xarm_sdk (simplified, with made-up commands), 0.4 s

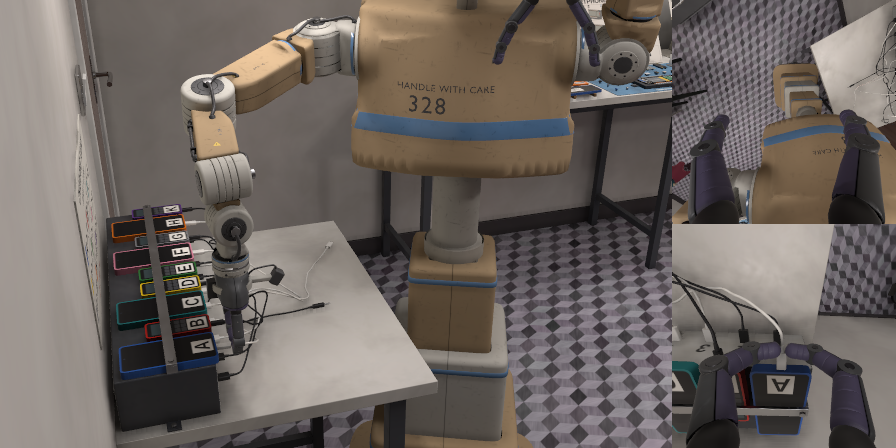R 454 -362 104, 1 -3 -100, 91 42 0, 4, tips 0 -11 129, 0 9 130. L 256 124 559, 0 0 -100, 0 -100 0, 126, tips 0 75 146, 0 -74 147. Base. Camera 1510 -16 870, -89 -14 -44, -15 99 -2
right.set_servo_cartesian([454.1, -362.4, 103.7, 179.9, 1.8, 114.6])
right.set_gripper_position(26)
right.move_thumb(0.0, -11.5, 129.5)
right.move_index(0.0, 8.9, 129.6)
left.set_servo_cartesian([255.8, 123.6, 559.1, -180.0, 0.1, 0.0])
left.set_gripper_position(850)
left.move_thumb(0.0, 74.6, 146.0)
left.move_index(0.0, -74.0, 146.6)
base.move(0.0, 0.0, 0.0)

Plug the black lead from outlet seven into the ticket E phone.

right.set_servo_cartesian([429.5, -355.8, 141.8, 179.7, 1.8, 129.6])
right.set_gripper_position(102)
right.move_thumb(0.0, -16.2, 130.5)
right.move_index(0.0, 15.1, 130.9)
left.set_servo_cartesian([255.4, 124.6, 559.2, -180.1, 0.1, 0.0])
